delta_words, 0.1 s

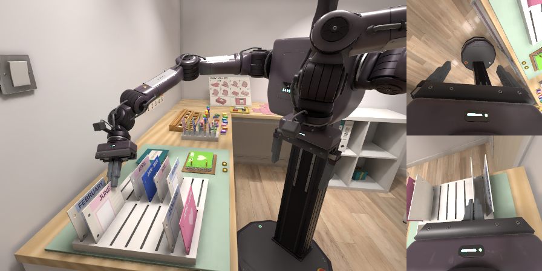R -254 351 506, 5 70 -72, -98 19 11, 1. L 227 244 422, 6 98 17, -61 -10 78, 110. Base. Camera 465, 1 36 93, 100 -3 0

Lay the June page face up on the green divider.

R left 7 up 37 away 1 tipaway 0 close 1 L right 0 tipaway 0 B500500500
